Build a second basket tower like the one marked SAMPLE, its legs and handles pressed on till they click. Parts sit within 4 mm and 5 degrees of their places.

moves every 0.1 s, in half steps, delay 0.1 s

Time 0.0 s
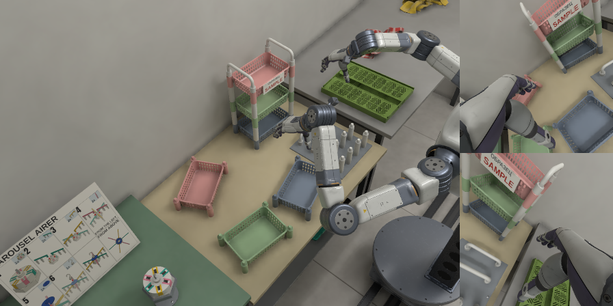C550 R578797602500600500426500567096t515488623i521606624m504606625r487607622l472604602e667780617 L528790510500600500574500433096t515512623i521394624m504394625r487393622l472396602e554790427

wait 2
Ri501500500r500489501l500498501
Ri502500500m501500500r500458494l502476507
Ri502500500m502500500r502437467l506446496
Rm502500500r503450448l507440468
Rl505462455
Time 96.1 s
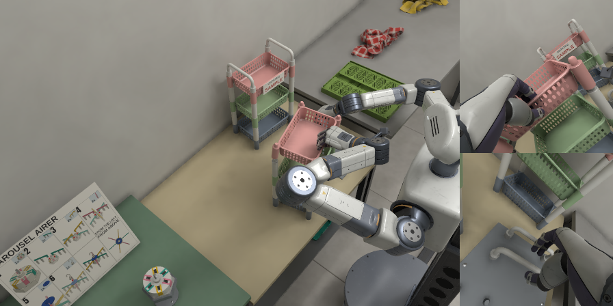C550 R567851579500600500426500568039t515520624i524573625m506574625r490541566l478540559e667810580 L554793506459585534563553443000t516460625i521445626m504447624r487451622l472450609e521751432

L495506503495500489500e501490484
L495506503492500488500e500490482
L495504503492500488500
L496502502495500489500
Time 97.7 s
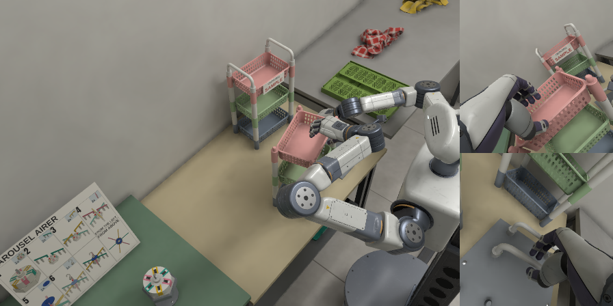C550 R568857579500600500426500567020t515528624i524563625m506563625r490541566l478540559e668812580 L551777502472591531562542434044t515484624i521425626m504426625r487425622l471426610e520745416

Ri500496500m500496500 L461464412500540500500t500497501m500499500
Ri500496500m500496500 L462472414500540500500
Ri500496500m500496500 L463474418500540500500
Ri500496500m500495500 L463474418500542500500
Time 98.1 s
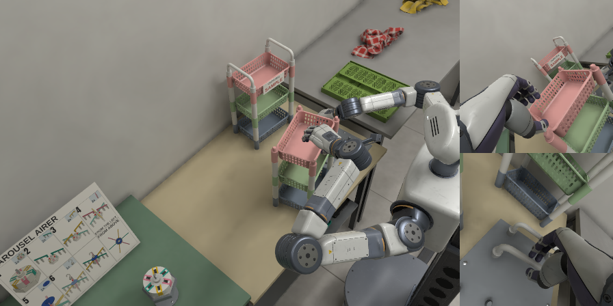C550 R567857579500600500426500567017t515526624i524558625m506558625r490541566l478540559e668812580 L544770485481591538541542419042t515482624i521425625m504425625r487424621l472422609e518757384

Ri500496500m500495500 L463472418500540500500
Ri500495500m500495500 L460470415500540500500
R500496500i500495500m500496500 L461472412500540500500
R501490502t500506499i499499499m500499499 L460474411500540500500
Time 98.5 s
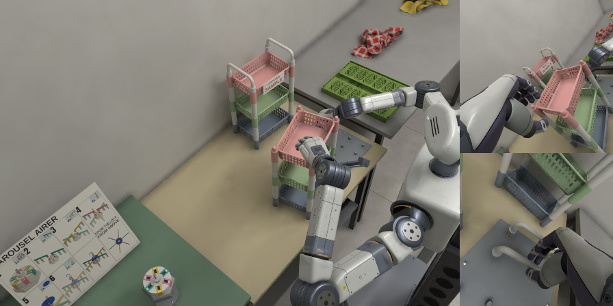C550 R567857579500600500426500567012t515525624i524553625m506552625r490541566l478540559e668812580 L537764468493591542518542411042t515482624i521425625m504425625r487424621l472422609e526771359

R501470502t500512498i498497498m500497498r500500498l501500498 L464488419498532501500
R500446500t501517497i498495498m500494497r500500497 L473504437498524501500
R500418500500490500500t501512497r500500497l501500497 L486510467
R500396500500478500500t499498502i501501502m500502502r500500502l500500502 L494506487
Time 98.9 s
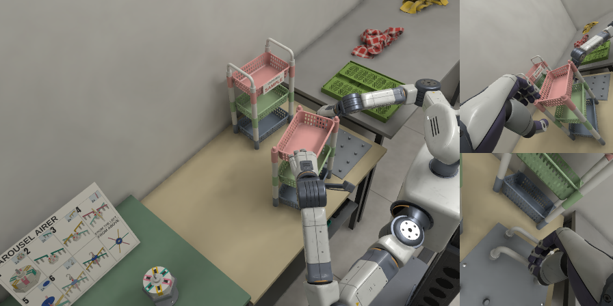C550 R568849579500600500426500567000t516538622i523549624m506547623r490541563l479540558e668811580 L531762453501591542499542409042t515482624i521425625m504425625r487424621l472422609e535778347

R501384502500472500500t499498502
R501390502499472498500t499500502r500500503e496454511
R500430500499482498500t500504501
R499474498500492500500t500505500
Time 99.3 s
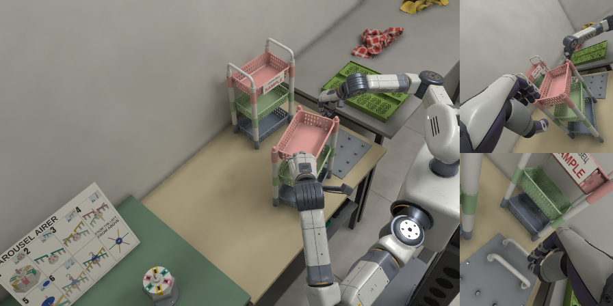C550 R568827579500600500415500553000t515537624i524550626m506550625r490541566l479539560e667803582 L531763453501591542498542409042t515482624i521425625m504425625r487424621l472422609e536779346

Rt500506500
Rt500505498i499498499m500498499r500500499l500500499
Rt501508497i499496498m500496498r500500497l500500498
R500500500t501509497i499495498m500495498l501500497
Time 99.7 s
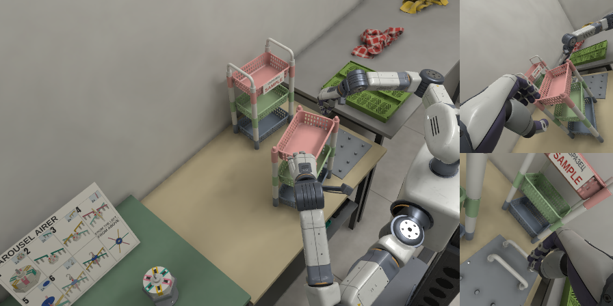C550 R568826579500600500414500551000t515541624i523550626m506551625r490540566l479540559e667801583 L531763453501591542499542409042t515482624i521425625m504425625r487424621l472422609e536779346

Rt501503499i500498499m500498499r500500497
R500508500500502500500i500499499m500499499
R500534500500508500500t500495500i501506501m500507500r499500500
R500564500500516500500t500485501i501516502m501517501r500500502l500500502
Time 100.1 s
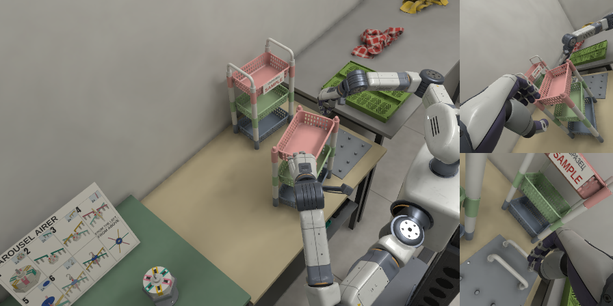C550 R568827579500600500415500552000t515541624i524550625m507550625r490540562l479540557e667801583 L531763453501591542499542409042t515482624i521425625m504425625r487424621l472422609e536779346

R500588500500526500500t500480500i500521500m501522500r500500502
R500596500500528500500t500484500i500517499m499516500r500500502
R500588500500522500500i499509499r500500502l500500501
R501564502500512500500
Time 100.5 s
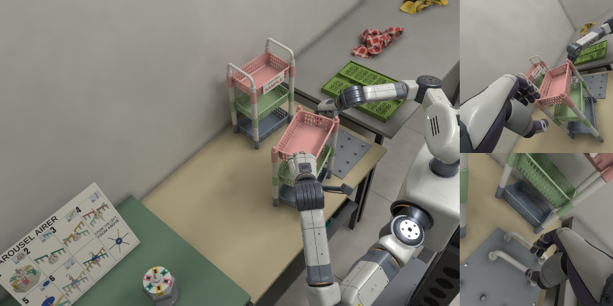C550 R568845579500600500424500566034t515522624i524571625m507572625r490540565l479539559e667807581 L531763453501591542499542409042t515482624i521425625m504425625r487424621l472422609e536779346

R502534499
hold
hold
hold
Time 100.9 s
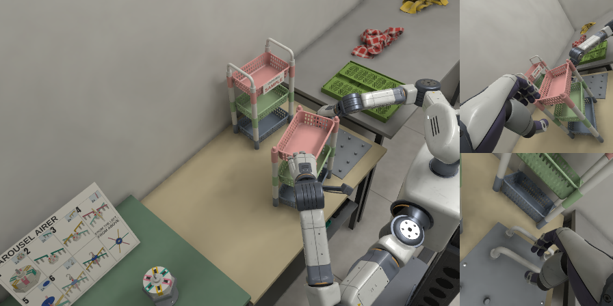C550 R568851579500600500427500568038t515520624i524573625m506573625r490540566l479539559e667811580 L531763453501591542499542409042t515482624i521425625m504425625r487424621l472422609e536779346

R498514501t500506500i500495500m500495500
R498526501
R500532500t500505500i500495500m500495500
R501524502t500504500i500495500m500495500
R500514500t500504500i500495500m500495500
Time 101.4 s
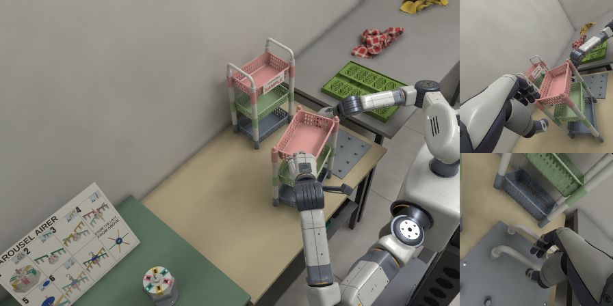C550 R568855579500600500427500568027t515526624i524568625m506568625r490540566l479539559e668812580 L531763453501591542499542409042t515482624i521425625m504425625r487424621l472422609e536779346

Rt500504500i500495500m500495500
Rt500504500i500494500m500495500
Rt500504500i500495500m500495500
Rt500504500i500494500m500495500
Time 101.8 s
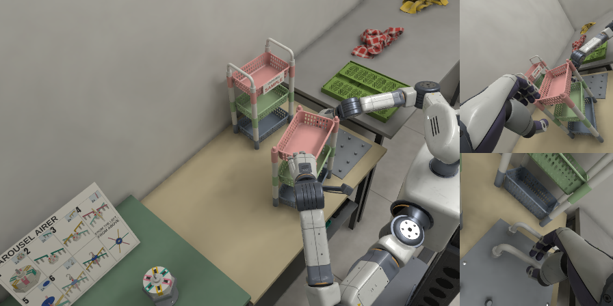C550 R568857579500600500427500568016t515530624i524561626m506562625r490540566l479539559e668813579 L531763453501591542499542409042t515482624i521425625m504425625r487424621l472422609e536779346

Rt499504500i500494500m500495500
Ri500496500m500495500
Rt500502499m500499499
Rt501508497i499496498m500498498r500500499
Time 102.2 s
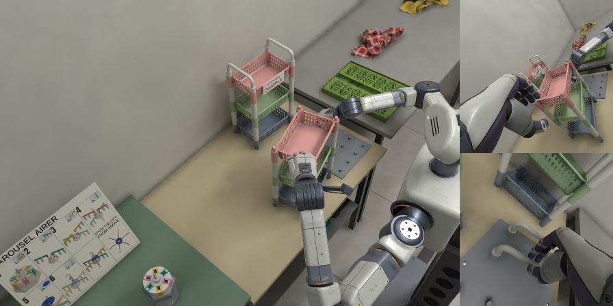C550 R568857579500600500427500568009t515532625i524556626m506557626r490540566l479539559e668813579 L531763453501591542499542409042t515482624i521425625m504425625r487424621l472422609e536779346

Rt501513496i498494497m500496497r500500497l500500497
Rt501516495i498492497m500494497
Rr500500497l501500497
R501496502r500500497l501501498
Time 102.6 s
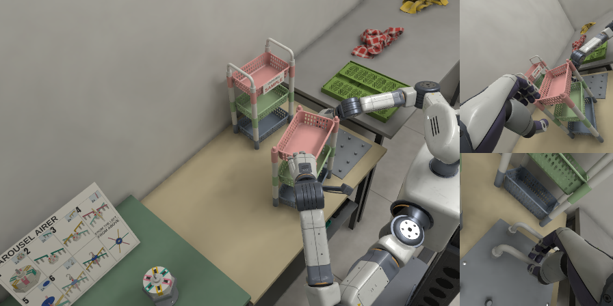C550 R568857579500600500427500568007t515534624i524556626m506556625r490540563l479539557e668813579 L531763453501591542499542409042t515482624i521425625m504425625r487424621l472422609e536779346

R501490502r500500497l501501498
R500470500r500500497l500500498
R500446500500498500500r500500497l500500498e497476508
R500416500500490500500e499462512
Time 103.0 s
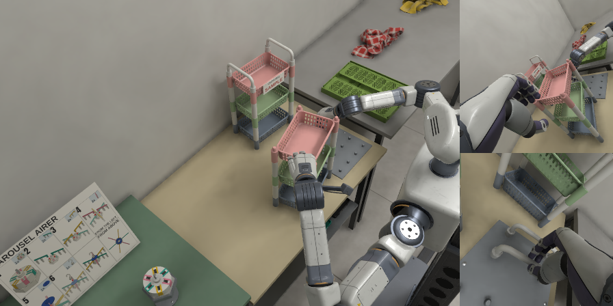C550 R568853579500600500427500568007t515534624i524556626m506556625r490540560l479540554e668812580 L531763453501591542499542409042t515482624i521425625m504425625r487424621l472422609e536779346

R500394500500480500500r500501498l500501498
R499384498500472500500
R500384500500468500500
R500386500500468500500t502514496r499501499l500501499
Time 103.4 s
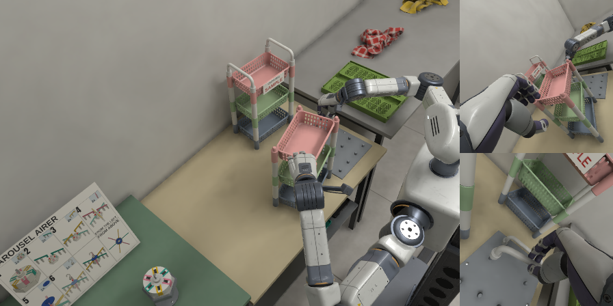C550 R568832579500600500417500556007t515534624i524556626m506556625r491541557l479541552e668804582 L531763453501591542499542409042t515482624i521425625m504425625r487424621l472422609e536779346

R501386502500466500500
R498382501500464500500
R497382499500464500500r500501499
R496384491500462500500
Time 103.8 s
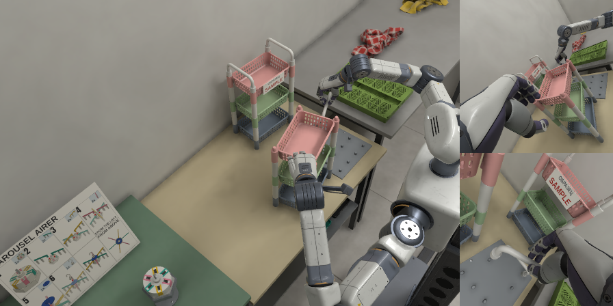C550 R568809579500600500406500535007t515534624i524556626m506556625r490542557l478542551e665797584 L531763453501591542499542409042t515482624i521425625m504425625r487424621l472422609e536779346

R490388480500462500500e451456504
R483394466500460500500e438454502
R477400453499460498500e430452499
R472406445499460498500
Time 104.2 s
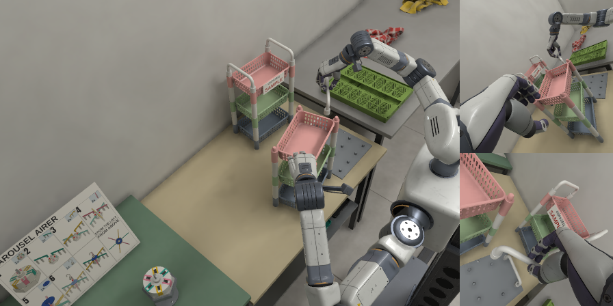C550 R565786574500600500400500508007t515534624i524556626m506556625r490542556l478542551e656789584 L531763453501591542499542409042t515482624i521425625m504425625r487424621l472422609e536779346

R470408441500460500500
R470414436500462500500
R469418433500462500500
R463434422500460500500
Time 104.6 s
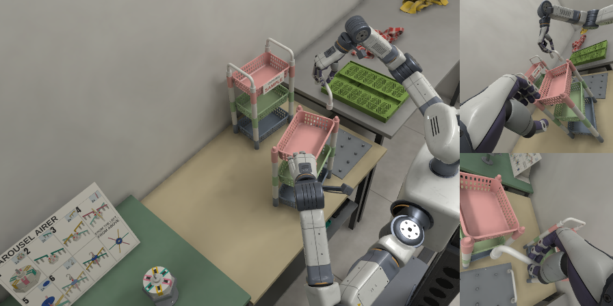C550 R560768562500600500402500481007t515534624i524556626m506556625r490542556l478542551e640779582 L531763453501591542499542409042t515482624i521425625m504425625r487424621l472422609e536779346

R456454412500460500500
R452476403500462500500
R451492397500462500500
R451502397500460500500
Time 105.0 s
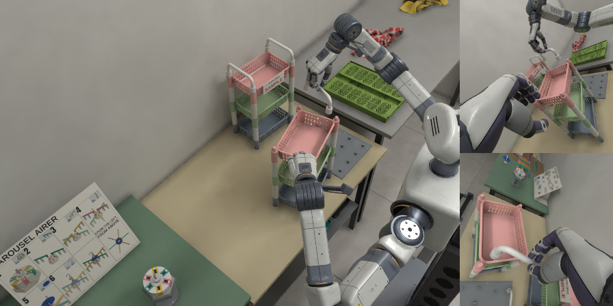C550 R551760543500600500411500455007t515534624i524556626m506556625r490542556l478542551e624772576 L531763453501591542499542409042t515482624i521425625m504425625r487424621l472422609e536779346

R451502397498462501500
R450502395498464501500e434488453
R449502394500464500500
R451500397500466500500t503514495m499495498r500501500
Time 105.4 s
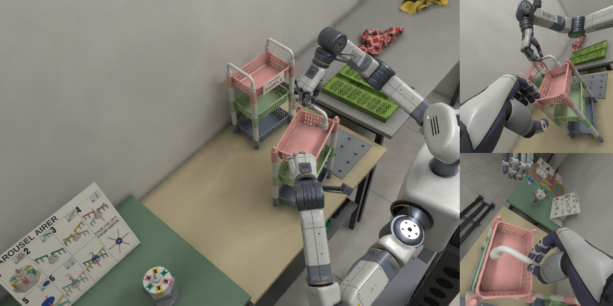C550 R541760522500600500426500433007t515534624i524556626m506556625r490542556l478542551e609770567 L531763453501591542499542409042t515482624i521425625m504425625r487424621l472422609e536779346

R452502394500466500500e445470440
R451502397498468501500e461454444
R454500402498472501500e461458439
R470500436498484501500e472478458
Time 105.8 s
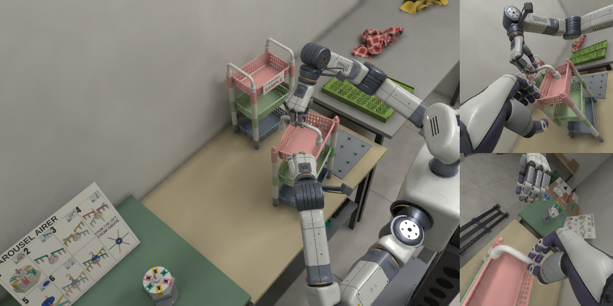C550 R531760501501600500444501417007t516534624i524556626m506557625r490543556l478542551e598764554 L531763453501591542499542409042t515482624i521425625m504425625r487424621l472422609e536779346

hold
R498500501
hold
hold
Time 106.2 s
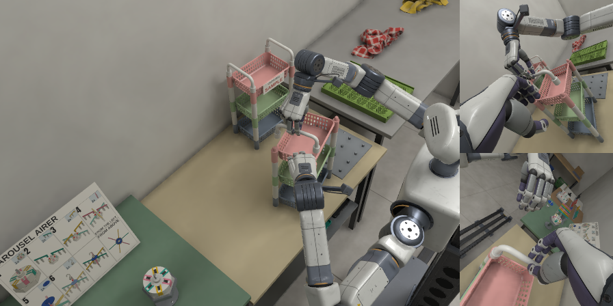C550 R528760496500600500448500415007t516534624i524556626m506557625r490543556l478542551e595761549 L531763453501591542499542409042t515482624i521425625m504425625r487424621l472422609e536779346

hold
hold
hold
R500500500
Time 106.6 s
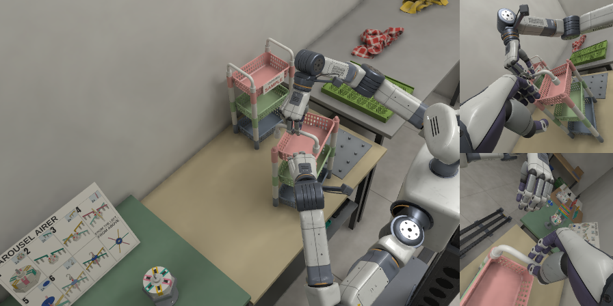C550 R528760495500600500448500415007t516534624i524556626m506557625r490543556l478542551e595761549 L531763453501591542499542409042t515482624i521425625m504425625r487424621l472422609e536779346

hold
hold
hold
hold
R488506477500494500500
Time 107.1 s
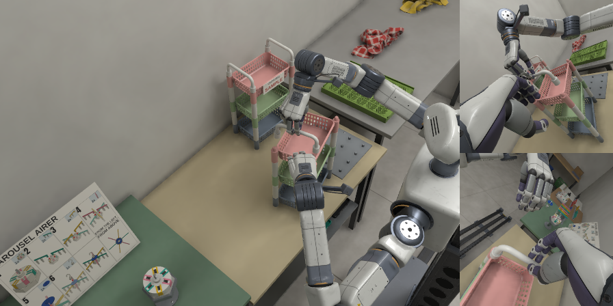C550 R528760495500600500448500415007t516534624i524556626m506557625r490543556l478542551e595761549 L531763453501591542499542409042t515482624i521425625m504425625r487424621l472422609e536779346

R479510457500490500500
R480508461500490500500
R491502482
hold
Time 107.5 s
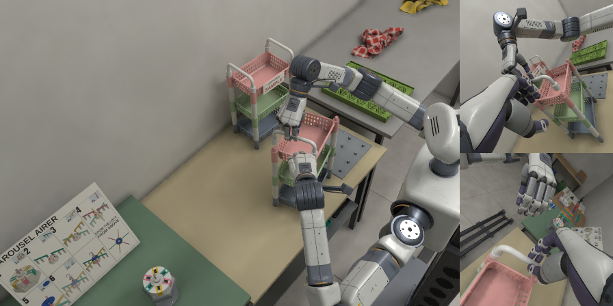C550 R525762489500600500452500412007t516534624i524556626m506557625r490543556l478542551e591761544 L531763453501591542499542409042t515482624i521425625m504425625r487424621l472422609e536779346

hold
hold
hold
R499510498502502499500
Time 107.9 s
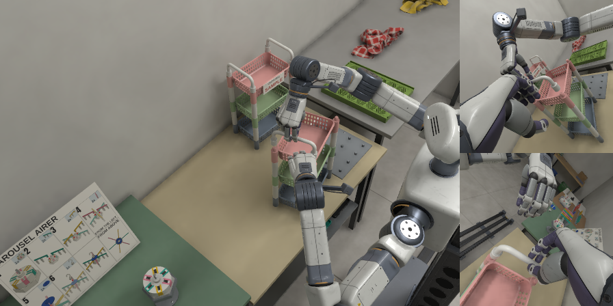C550 R525761489500600499452500412007t516534624i524556626m506557625r490543556l478542551e591761544 L531763453501591542499542409042t515482624i521425625m504425625r487424621l472422609e536779346

R500520500504502498500
R500524500503502496500
R500522500
R500520500
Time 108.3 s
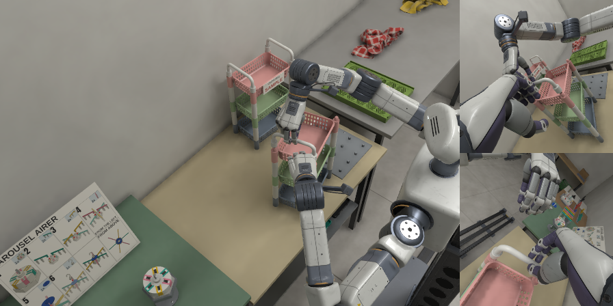C550 R525765489501600501452502413007t516534624i524556626m506557625r490543556l478542551e591762544 L531763453501591542499542409042t515482624i521425625m504425625r487424621l472422609e536779346

R500518500t501513495i498491496m500495498
R500516500
R500512500
R500508500
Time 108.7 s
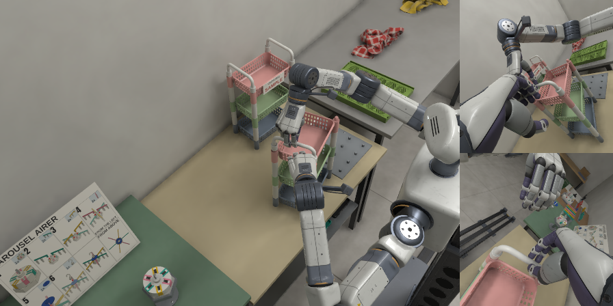C550 R525768489502600501451502413007t515534624i524556625m506556625r490543556l478542551e591765546 L531763453501591542499542409042t515482624i521425625m504425625r487424621l472422609e536779346

hold
hold
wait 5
R501506502t504525490i497486494m500490495r500500501l500499501
R501514502t506539480i495479490m499483491
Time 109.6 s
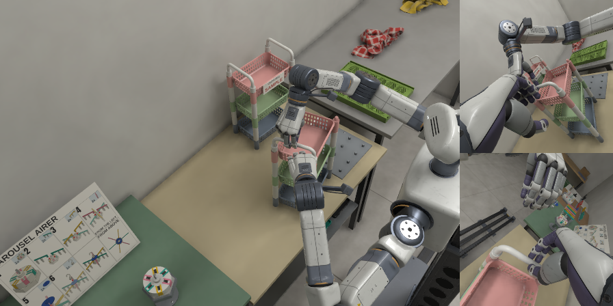C550 R525769489502600501451502413007t515534624i524556625m506556625r490543556l478542551e591766546 L531763453501591542499542409042t515482624i521425625m504425625r487424621l472422609e536779346

R500518500t507544473i495476487m498480488
R500520500t507544473i494476487m498480488r500500499l501501499
R498526501
R496530502i494476488m498479487
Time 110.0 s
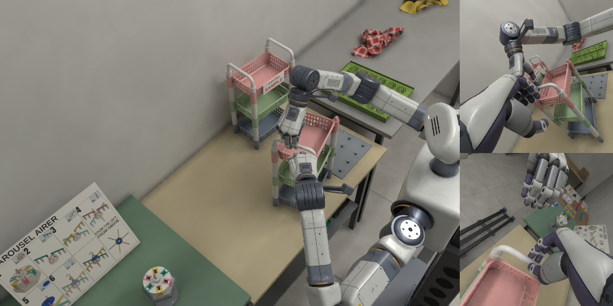C550 R525770489501600501451501413004t515536623i524555625m507555624r490543557l478541552e591767547 L531763453501591542498542409042t515482624i521425625m504425625r487424621l472422609e536779346

R498534501
R498536501
hold
R496536500
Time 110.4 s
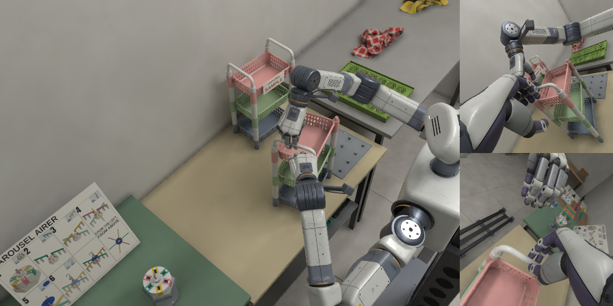C550 R526771489500600500451500413004t514535623i524555625m506555624r490543556l479542551e591767547 L531763453501591542498542409042t515482624i521425625m504425625r487424621l472422609e536779346

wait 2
R496518502t505535482i495482491m499484491
R496504502t501513496i498494498m500494498
R497498499t499499500i499501500m499501500
R500492500500500500500t498497500i497504500m499503500
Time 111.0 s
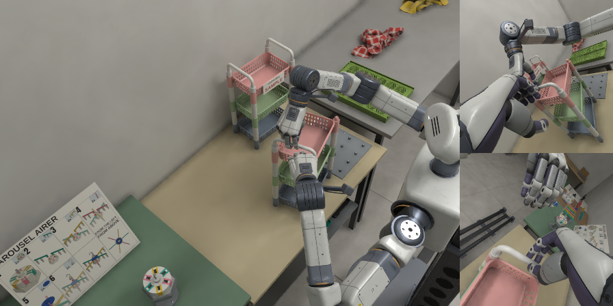C550 R525771489501600501451502413005t516534624i528554625m507555624r490543556l479542551e591767547 L531763453501591542499542409042t515482624i521425625m504425625r487424621l472422609e536779346

R500466504500502500500t499496500i499505500m499505500e504470494
R502442513500506500500t500485500i499518500m500517501r500499502l500498504
R513452545501514502500t500488500i499516500m500515501r500498506l500499503
R525482581501524502500r500499504l501498506
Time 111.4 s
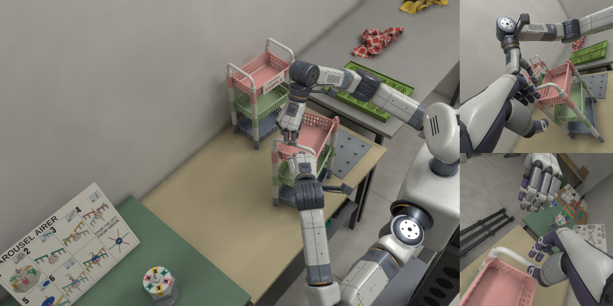C550 R525764490502600501450502414019t514528624i524563625m506563625r490543557l479541552e592762545 L531763453501591542499542409042t515482624i521425625m504425625r487424621l472422609e536779346

R533510611500532500500t500498500i500503500l500499503
R533524615498534501500r500500502l500500503
R533530611500536500500l500500502e572526576
R531530607500538500500r500500502
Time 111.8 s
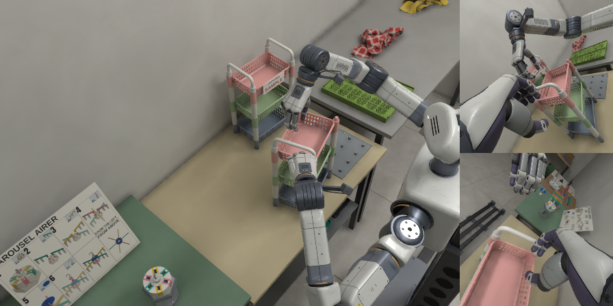C550 R531764509501600501434501425038t514520624i524574625m506573625r490541561l478540557e601765558 L531763453501591542499542409042t515482624i521425625m504425625r487424621l472422609e536779346

R533528606500540500500r500500502
R531530607500540500500l500500501
R530528606500540500500r500500502
R529528602500540500500
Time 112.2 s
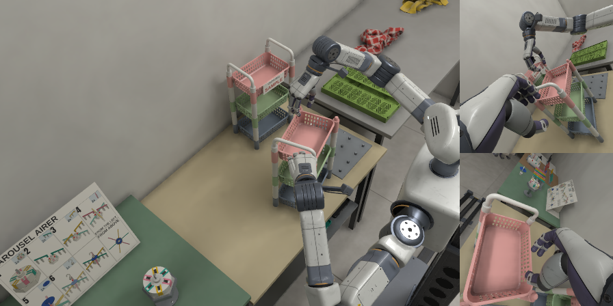C550 R537770531501600500416501446038t514520624i524573625m506573625r490541564l478540558e616770571 L531763453501591542499542409042t515482624i521425625m504425625r487424621l472422609e536779346

R529528599502540499500r500499501l501499501
R529528597502540499500r500499501e566514530
R527534594500538500500e564514526
R527544589500540500500
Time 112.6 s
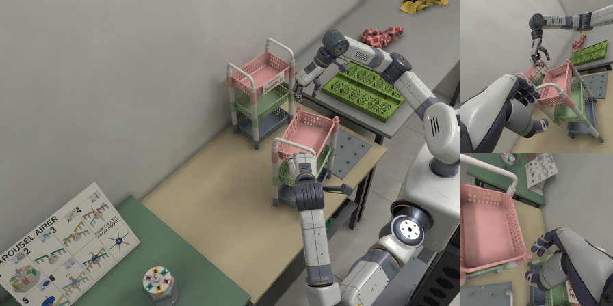C550 R543776551501600500404501472038t514520624i524573625m506573625r490540566l479539560e629774578 L531763453501591542499542409042t515482624i521425625m504425625r487424621l472422609e536779346

R523562578500540500500
R519578564500540500500
R513590549501538502500
R512598541503540501500
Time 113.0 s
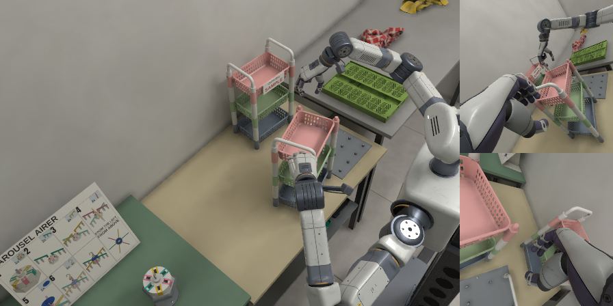C550 R548787568501600499400501499038t514520624i524573625m506573625r490540566l479539560e641780582 L531763453501591542499542409042t515482624i521425625m504425625r487424621l472422609e536779346

R513602538502540499500
R513602538500540500500
R513608538500540500500e535534503
R511606539501538502500e530530501
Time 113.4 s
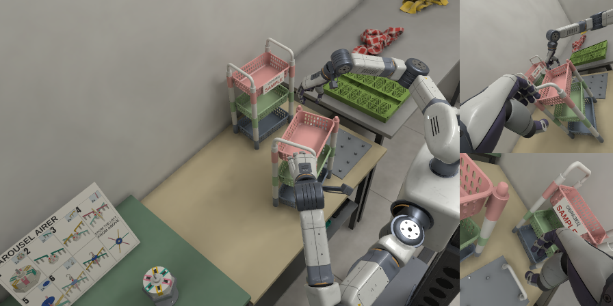C550 R551808576501600500404501527038t514520624i524573625m506573625r490540566l479539560e650788584 L531763453501591542499542409042t515482624i521425625m504425625r487424621l472422609e536779346

R511608539501538502500
R512608541501536502500
R513612538500534500500
R512608537500532500500
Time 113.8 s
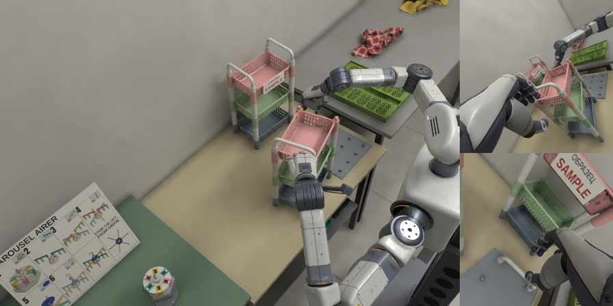C550 R553830584500600500414500552038t514520624i524573625m506573625r490540566l479539560e655795584 L531763453501591542499542409042t515482624i521425625m504425625r487424621l472422609e536779346

R508594530500526500500
R505574520500518500500
R503542510
hold
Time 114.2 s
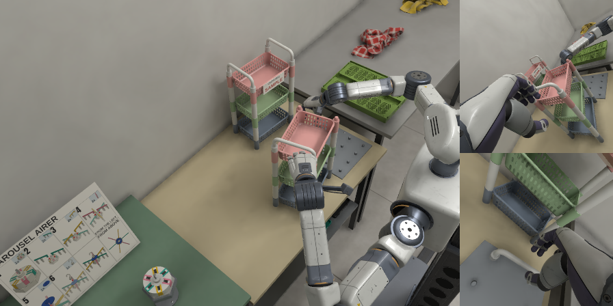C550 R555849590500600499425500566038t514520624i524573625m506573625r490540566l479539560e656803583 L531763453501591542499542409042t515482624i521425625m504425625r487424621l472422609e536779346

R500502500
hold
hold
R499512498500502500500t501504500i500495500m500495500
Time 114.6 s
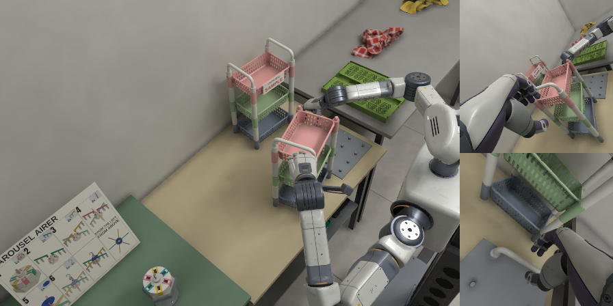C550 R555851591500600500426500567038t514520624i524573625m506573625r490540566l479539560e656804582 L531763453501591542499542409042t515482624i521425625m504425625r487424621l472422609e536779346

R499526498e497502499
R500532500t500504500i500495500m500495500
R501524502t500503500i500495500m500495500
R500514500t500503500i500495500m500495500
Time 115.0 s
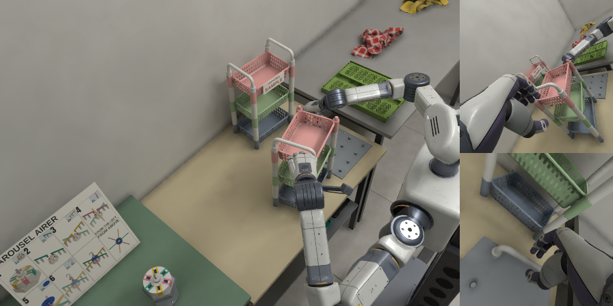C550 R555856591500600500427500568029t515524624i524568625m506567625r490540566l479539560e656804582 L531763453501591542499542409042t515482624i521425625m504425625r487424621l472422609e536779346

Rt500503500i500495500m500495500
Rt500503500i500495500m500495500
Rt500503500i500495500m500495500
Rt500503500i500494500m500495500
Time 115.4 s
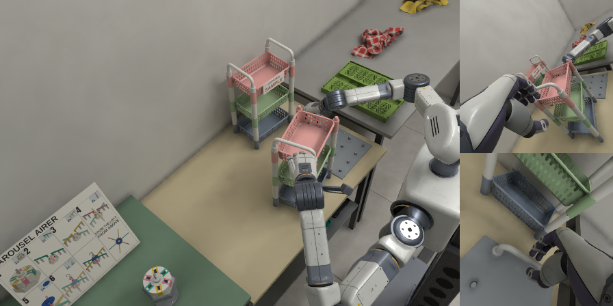C550 R555857591500600500427500568019t515527624i524562626m506561625r490540566l479539560e656805582 L531763453501591542499542409042t515482624i521425625m504425625r487424621l472422609e536779346

Rt500498500i500494500m500495500
Ri500494500m500495500
Ri500494500m500495500
Rt500500501
